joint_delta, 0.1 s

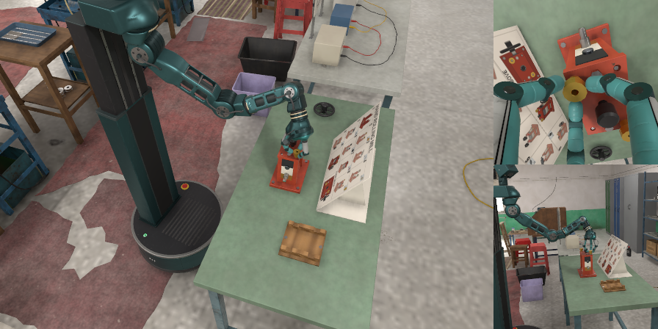R joints -15 47 73 -31 -92 -136, 645 93 209, 0 0 -100, -79 62 0, 29, tips 0 -24 151, 19 11 151, -19 11 151. Torso joints 717. Base. Camera 958 -838 1233, -33 57 -75, 88 48 -2

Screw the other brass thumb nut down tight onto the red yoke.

R521471559612553320497t500502501i499499501m501499501 B500500500
